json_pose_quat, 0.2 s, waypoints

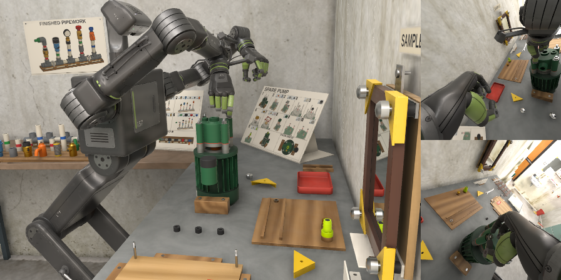R 358 46 260, 0 1 -100, 41 -91 -1, 8, tips 18 31 106, 18 63 108, 7 44 68, -10 41 60, -22 40 55. L 371 297 338, 0 -26 -97, -82 55 -15, 8, tips 18 -30 106, 18 -64 108, 6 -44 74, -10 -40 66, -22 -39 60. Base. Camera 723 -1034 487, -36 90 -25, 93 36 -5
{"right": {"position": [0.358, 0.046, 0.260], "rotation": [0.003, -0.977, -0.211, 0.000], "gripper": 0.008, "thumb": [0.018, 0.031, 0.106], "index": [0.018, 0.063, 0.108], "middle": [0.007, 0.044, 0.068], "ring": [-0.010, 0.041, 0.060], "little": [-0.022, 0.040, 0.055]}, "left": {"position": [0.371, 0.297, 0.338], "rotation": [0.059, 0.458, -0.880, 0.115], "gripper": 0.008, "thumb": [0.018, -0.030, 0.106], "index": [0.018, -0.064, 0.108], "middle": [0.006, -0.044, 0.074], "ring": [-0.010, -0.040, 0.066], "little": [-0.022, -0.039, 0.060]}, "base": [0.000, 0.000, 0.000]}

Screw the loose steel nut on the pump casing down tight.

{"right": {"position": [0.357, 0.045, 0.259], "rotation": [0.002, -0.977, -0.211, 0.001], "thumb": [0.018, 0.030, 0.106], "index": [0.019, 0.063, 0.109], "middle": [0.007, 0.044, 0.073], "ring": [-0.010, 0.041, 0.062], "little": [-0.021, 0.040, 0.056]}, "left": {"gripper": 0.009, "thumb": [0.018, -0.030, 0.107], "little": [-0.021, -0.039, 0.060]}}
